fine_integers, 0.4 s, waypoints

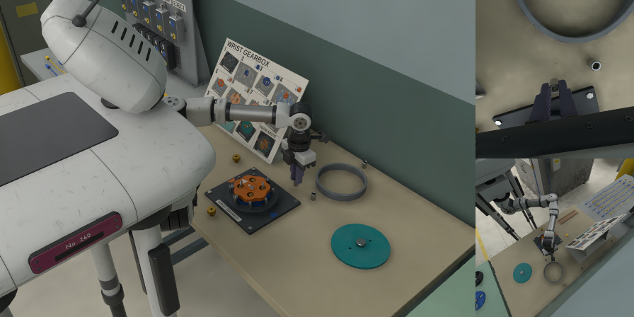R 717 47 44, 0 0 -100, -16 -99 0, 14. Base. Camera -136 -699 998, 50 61 -62, 76 -65 -2
71694,4698,4417,31268,-2546,48,1387,0,0,0

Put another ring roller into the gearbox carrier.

68301,4956,9528,31270,-2546,45,0,-7,-8,-1
